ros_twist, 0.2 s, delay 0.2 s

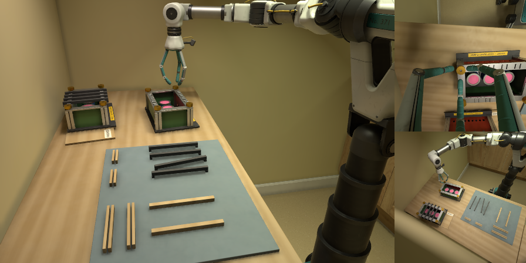R 404 -723 127, 0 0 -100, 53 85 0, 37, tips 0 -25 199, 21 13 199, -21 13 199. Base. Camera 683 558 521, -26 -86 -44, -96 28 1

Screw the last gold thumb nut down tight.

twist: {linear: {x: 0.001, y: -0.002, z: -0.035}, angular: {x: 0.00, y: 0.00, z: 0.00}}
gripper: {position: 0.029}
thumb: {thumb_x: 0.000, thumb_y: 0.005, thumb_z: 0.000}
index: {index_x: -0.005, index_y: -0.003, index_z: 0.000}
middle: {middle_x: 0.005, middle_y: -0.005, middle_z: 0.000}
cmd_vel: {linear: {x: 0.000, y: 0.000}, angular: {z: 0.00}}
